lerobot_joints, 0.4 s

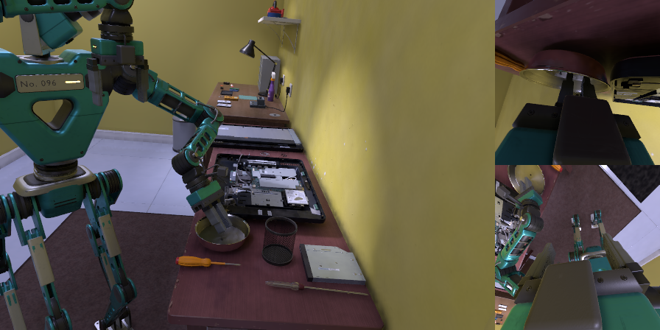R joints 122 3 -85 86 -59 98 -93, 340 69 383, 0 0 -100, 0 -100 0, 94. L joints 38 56 -66 115 15 -71 -100, 486 273 36, 65 17 -74, -26 97 0, 18. Torso joints 132. Camera 1057 -265 549, -63 68 -38, 71 70 8
{"right_j1.pos": 121.5, "right_j2.pos": 2.6, "right_j3.pos": -84.7, "right_j4.pos": 86.2, "right_j5.pos": -58.7, "right_j6.pos": 97.9, "right_j7.pos": -92.8, "right_grip.pos": 100, "left_j1.pos": 38.1, "left_j2.pos": 55.6, "left_j3.pos": -65.9, "left_j4.pos": 114.7, "left_j5.pos": 15.2, "left_j6.pos": -71.1, "left_j7.pos": -100.3, "left_grip.pos": 20, "t1.pos": 132.2}

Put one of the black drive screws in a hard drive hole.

{"right_j1.pos": 121.5, "right_j2.pos": 2.6, "right_j3.pos": -84.7, "right_j4.pos": 86.2, "right_j5.pos": -58.7, "right_j6.pos": 97.9, "right_j7.pos": -92.8, "right_grip.pos": 100, "left_j1.pos": 38.1, "left_j2.pos": 55.6, "left_j3.pos": -65.9, "left_j4.pos": 114.7, "left_j5.pos": 15.2, "left_j6.pos": -71.1, "left_j7.pos": -100.3, "left_grip.pos": 13, "t1.pos": 132.2}
